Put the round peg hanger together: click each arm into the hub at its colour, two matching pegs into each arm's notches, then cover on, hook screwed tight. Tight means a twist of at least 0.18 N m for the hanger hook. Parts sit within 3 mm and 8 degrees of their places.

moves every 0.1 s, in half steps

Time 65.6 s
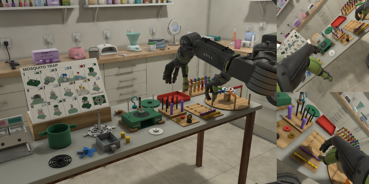C520 R604640603500600499444501583016t515531625i524562625m507562625r490540566l479539559e676590636 L540584509500600501536501407096t515512623i521394624m504394625r487393622l472396602e592554429

R496578492501522498500e484542464
R502556497e497526480
R503532500e499512492
hold
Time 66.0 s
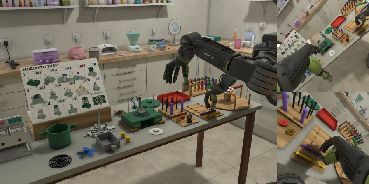C520 R604651602500600499449501586016t515531625i524562625m507562625r490540566l479539559e675596631 L540584509500600501536501407096t515512623i521394624m504394625r487393622l472396602e592554429

hold
R503498500
hold
hold
hold
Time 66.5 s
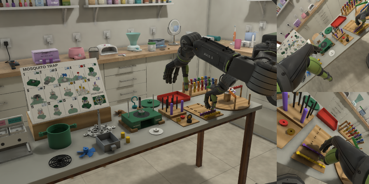C520 R604651602500600499449501586016t515531625i524562625m507562625r490540566l479539559e675596631 L540584509500600501536501407096t515512623i521394624m504394625r487393622l472396602e592554429

R500510503
R500520503502502501500
R502524501
R503522500499500502500
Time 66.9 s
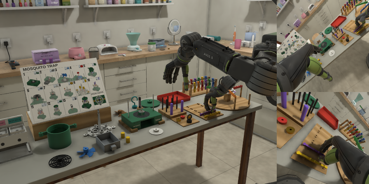C520 R603655602500600500450500586016t515531625i524562625m507562625r490540566l479539559e675598630 L540584509500600501536501407096t515512623i521394624m504394625r487393622l472396602e592554429

R502514501
hold
hold
R503498500t500506500i500496500m500495500
hold
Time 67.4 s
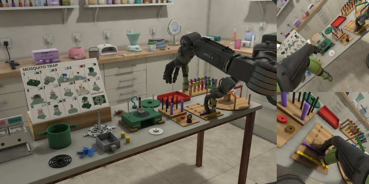C520 R603657602499600499450500586014t515532625i524561625m507561625r490540566l479539559e676599630 L540584509500600501536501407096t515512623i521394624m504394625r487393622l472396602e592554429

Rt500506500i500495500m500495500
Rt500506500i500495500m500495500
Rt500505500i500495500m500495500
Rt500501499m500500499
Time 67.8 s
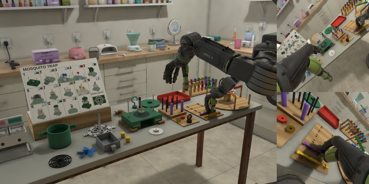C520 R603657602499600499450500586003t515538625i524556626m507556626r490540566l479539559e676599630 L540584509500600501536501407096t515512623i521394624m504394625r487393622l472396602e592554429

Rt501506497i499498499m499497498
Rt501511496i499497498m499495497r500500498l500501498
Rt501515496i499495498m499494498r500500497
Rt501513496i499495498l501500497
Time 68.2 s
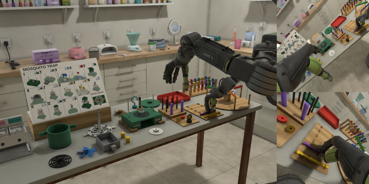C520 R603657602499600499450500586002t515539624i524556625m506556625r490540564l479540558e676599630 L540584509500600501536501407096t515512623i521394624m504394625r487393622l472396602e592554429

Rr500500497l501500498
Ri498494498m500493497r500500497l501500498
Rl500500498
R502496501r500500497l500500498
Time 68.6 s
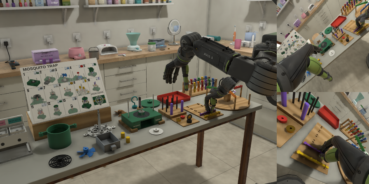C520 R603657602499600499450500586002t515539625i523556625m506556626r490540561l479540555e676599630 L540584509500600501536501407096t515512623i521394624m504394625r487393622l472396602e592554429

R502484501
R502464501r500501497l500501498
R504430501500502500500e490472515
R511402505500506500500e488462521
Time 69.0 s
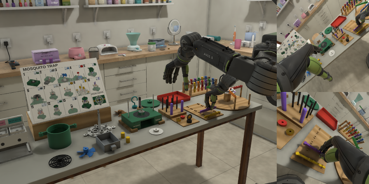C520 R604649602499600499450500587002t515539625i523556626m506555626r490541558l479540553e675596632 L540584509500600501536501407096t515512623i521394624m504394625r487393622l472396602e592554429

R527392517500514500500r499501498l500501499e498462523
R551398528500524500500e510454531
R578424545500536500500e522436542
R599454557501546498500r500502499l500501499e539426552
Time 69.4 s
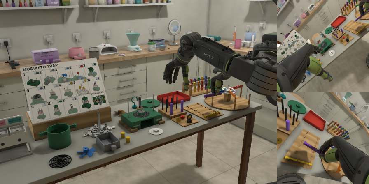C520 R614629608498600499465500594002t515539625i523556626m506555626r490542556l478541552e678585639 L540584509500600501536501407096t515512623i521394624m504394625r487393622l472396602e592554429

R612480564501552498500e554432548
R616492565500556497500e566440542
R618498566500556497500e576448534
R618500566500556497500e585452528
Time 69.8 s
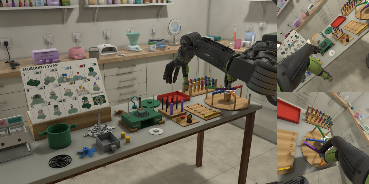C520 R638626622499600500504500600002t515539625i523556626m506555626r490543556l478542551e692572649 L540584509500600501536501407096t515512623i521394624m504394625r487393622l472396602e592554429

R616502565501556498500e589446523
R611504561501554498500e586438517
R594510554498546499500e581460506
R573518542498536499500e567488498
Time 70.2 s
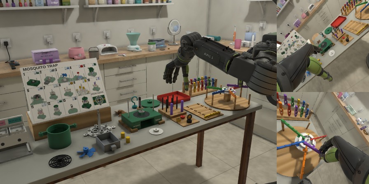C520 R660627635499600500541500591002t515539625i523556626m506555626r490543556l478542551e711561652 L540583509500600501536501407096t515512623i521394624m504394625r487393622l472396602e592554429

R543526523501520498500
R518526510501508498500
R505516503
hold
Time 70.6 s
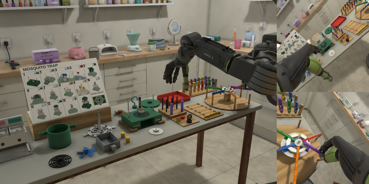C520 R666632638500600500549500587002t515539625i523556626m506555626r490543556l478542551e716563651 L540583509500600501536501407096t515512623i521394624m504394625r487393622l472396602e592554429

hold
hold
hold
R501502498
R501504498501498498500
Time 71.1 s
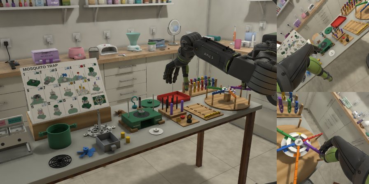C520 R666633638500600500549500587002t515539625i523556626m506555626r490543556l478542551e716563651 L540583509500600501536501407096t515512623i521394624m504394625r487393622l472396602e592554429

R501508498
R503510500503498500500
R503510500
R503510500
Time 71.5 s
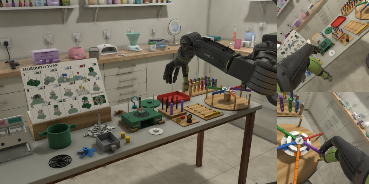C520 R666635638501600502548498588002t515539625i523556626m506555626r490543556l478542551e715564651 L540584509500600501536501407096t515512623i521394624m504394625r487393622l472396602e592554429

R502510501t500511496
R502510501
R503510500
R501510498
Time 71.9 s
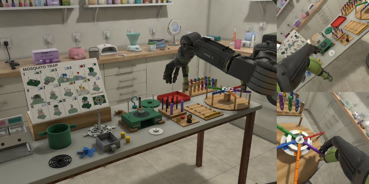C520 R666637638501600502548498588002t515539625i523556625m506555625r490543556l478542551e714566651 L540584509500600501536501407096t515512623i521394624m504394625r487393622l472396602e592554429

R500510500
R502508501
R502498501
hold
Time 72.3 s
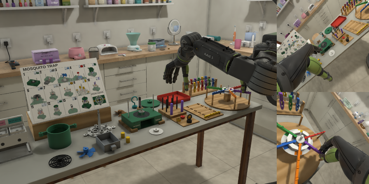C520 R666638638501600502548498588002t515539625i523555625m506555625r490543556l478542551e714566651 L540584509500600501536501407096t515512623i521394624m504394625r487393622l472396602e592554429

R502500501
hold
hold
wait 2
R503500502500498500500
